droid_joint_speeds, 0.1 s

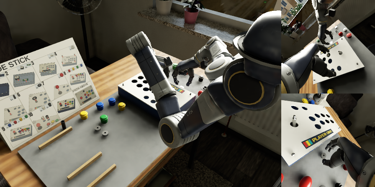R joints -52 55 110 97 -15 -74 -88, 445 -196 51, 0 0 -100, 92 40 0, 35, tips 15 21 125, 24 72 126, 6 71 125, -10 40 66, -21 39 59. L joints -4 33 -13 84 42 -98 -56, 441 3 156, 0 0 -100, -8 100 0, 81, tips 15 0 125, 24 -94 126, 6 -98 125, -10 -40 66, -21 -39 59. Torso joints 684. Base. Camera -35 630 715, 53 -58 -62, -73 -68 2

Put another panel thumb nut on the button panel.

[-0.01, -0.14, 0.12, -0.16, 0.16, 0.14, -0.07, 0.64, 0.000, 0.000, 0.000, 0.000, 0.000, 0.000, 0.000, 0.000, 0.000, 0.000, 0.000, 0.000, 0.000, 0.000, 0.000, 0.41, -0.11, 0.17, -0.06, -0.04, -0.12, -0.23, 0.34, 0.001, -0.052, 0.009, -0.001, 0.056, 0.002, 0.000, 0.053, 0.000, 0.000, 0.000, 0.000, 0.000, 0.000, 0.000, 0.000, 0.000, 0.000, 0.00]
